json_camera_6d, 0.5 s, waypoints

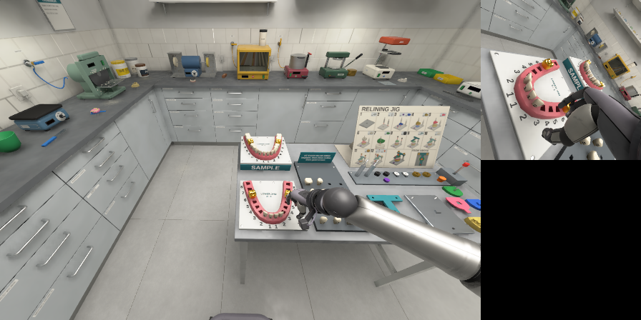R 185 172 558, 0 74 67, -37 -63 69, 28, tips 13 11 104, 13 68 105, 5 36 62, -8 34 55. Base. Camera 566, 0 -74 -67
{"arm": {"position": [0.185, 0.172, 0.558], "rotation": [-0.930, 0.247, -0.271, -0.366, -0.627, 0.687], "gripper": 0.028, "thumb": [0.013, 0.011, 0.104], "index": [0.013, 0.068, 0.105], "middle": [0.005, 0.036, 0.062], "ring": [-0.008, 0.034, 0.055]}, "base": [0.000, 0.000, 0.000]}

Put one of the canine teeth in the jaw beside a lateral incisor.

{"arm": {"position": [0.294, 0.186, 0.553], "rotation": [-1.000, 0.015, -0.012, -0.019, -0.672, 0.740], "gripper": 0.029, "thumb": [0.013, 0.011, 0.104], "index": [0.013, 0.068, 0.105], "middle": [0.005, 0.036, 0.062], "ring": [-0.008, 0.033, 0.055]}, "base": [0.000, 0.000, 0.000]}
